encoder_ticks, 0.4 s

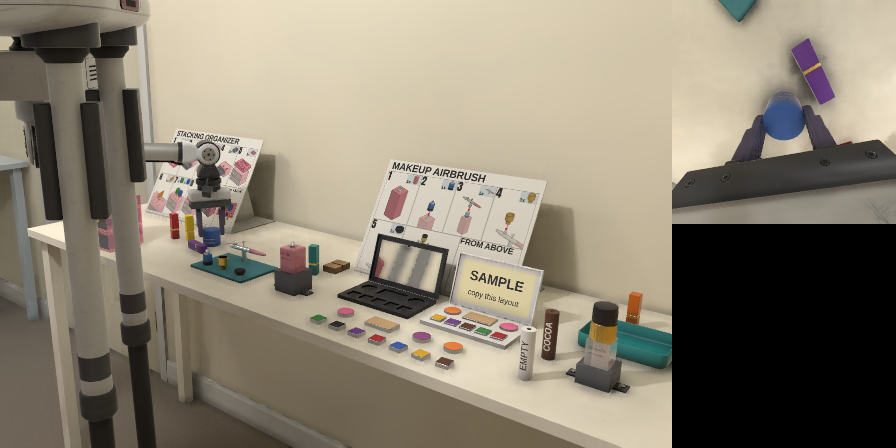R joints -21 79 95 97 101 86 -93, 694 -253 839, -1 -1 -100, -27 96 -1, 49. Torso joints 685. Base. Camera -1147 -452 1364, 96 -8 -27, -8 -100 1
1814,2947,3132,3150,3195,3024,992,49,685,0,0,2048

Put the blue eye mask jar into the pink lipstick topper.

1811,2980,3099,3166,3159,3055,985,39,685,0,0,2048
